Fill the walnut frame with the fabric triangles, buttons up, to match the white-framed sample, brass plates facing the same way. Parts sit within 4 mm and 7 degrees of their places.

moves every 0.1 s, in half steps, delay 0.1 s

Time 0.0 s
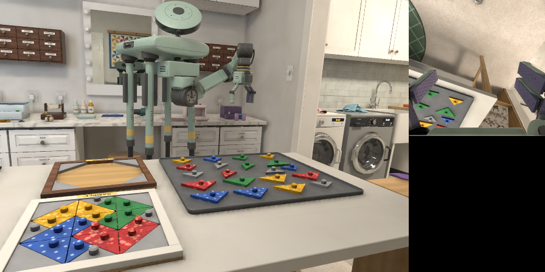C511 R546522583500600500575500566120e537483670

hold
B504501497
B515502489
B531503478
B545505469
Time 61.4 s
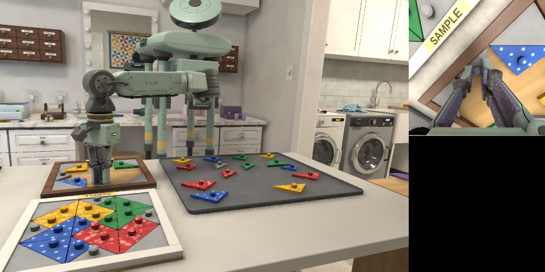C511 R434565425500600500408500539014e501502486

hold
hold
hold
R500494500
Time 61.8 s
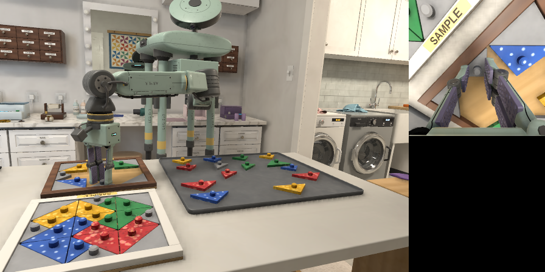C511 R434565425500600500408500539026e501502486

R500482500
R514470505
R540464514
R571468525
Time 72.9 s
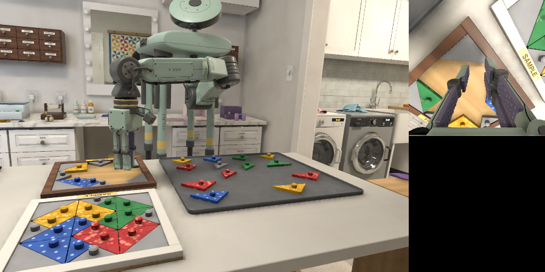C511 R454556434500600499470499404026e525490495

R615492521
R617494523
R615496523
R613496524
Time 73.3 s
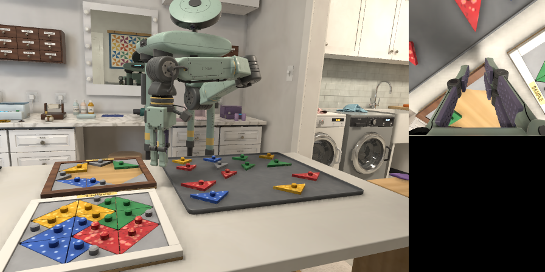C511 R475554438500600499470499404026e539488502

R615496521
R615498523
R613498524
R615500523
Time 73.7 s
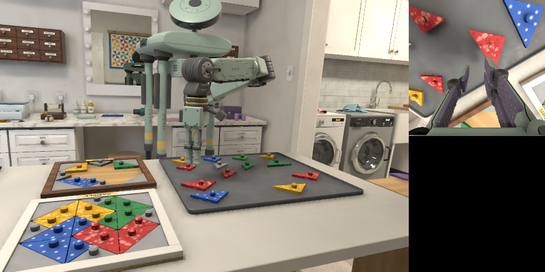C511 R498554443500600499470499404026e554487514

R615500523
R613500522
R613502522e543512556
R617502523
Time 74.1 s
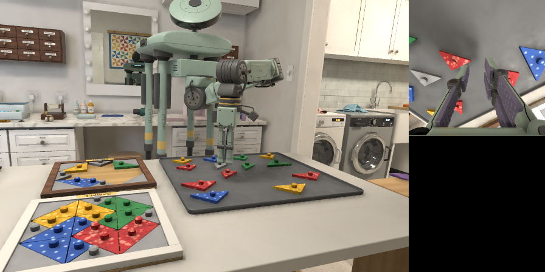C511 R522553448500600499470499404026e565488527

R615504523
R613504522
R615504523502498500500
R611506524
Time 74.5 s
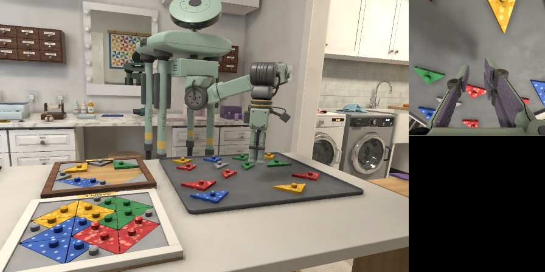C511 R546554453500600500470500404026e573490539

R613508524
R611510522
R611512522
R600514521
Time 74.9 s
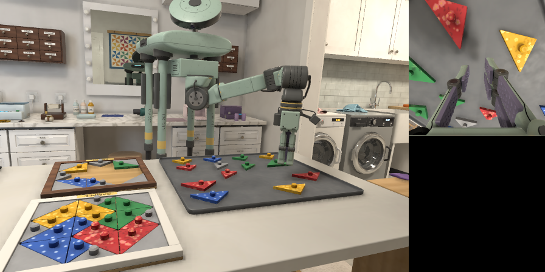C511 R569556457499600500471500404026e577493547

R584516518
R566520514
R539518506
R516512502
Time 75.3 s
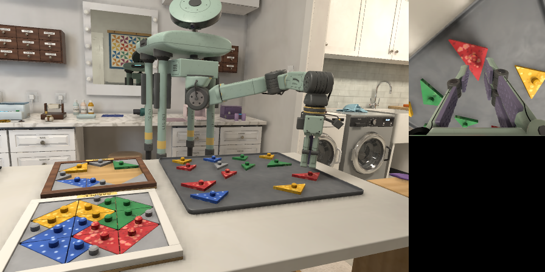C511 R587559461499600500471500404026e579496551

hold
hold
hold
R500514500
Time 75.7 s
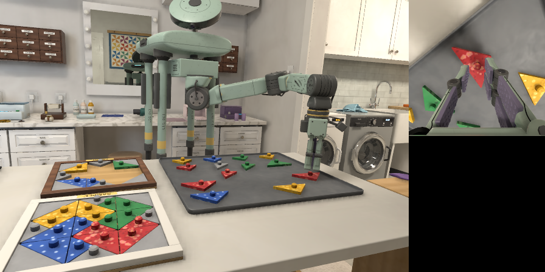C511 R589560462500600500471500404026e579497551

R500528500
R500528500
R500518500
hold
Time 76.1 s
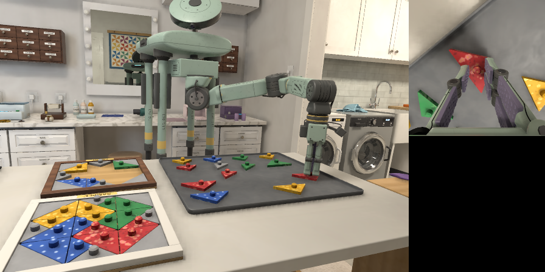C511 R589565462500600500471500404026e580499551

hold
R500500500
hold
R500500500500500500474
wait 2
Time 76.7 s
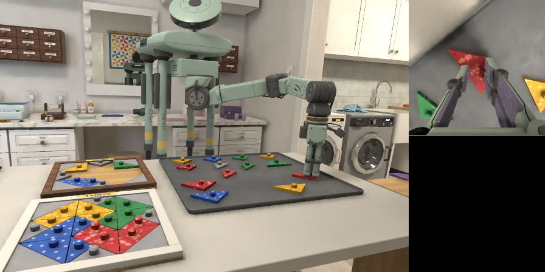C511 R589565462500600500471500404024e580499551

hold
hold
hold
hold
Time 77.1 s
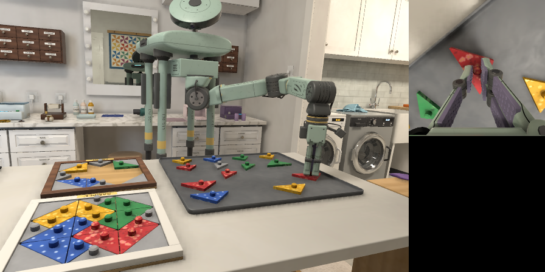C511 R589565462500600500471500404013e580499551

hold
R500498500
R500482500
R496466500500502500500
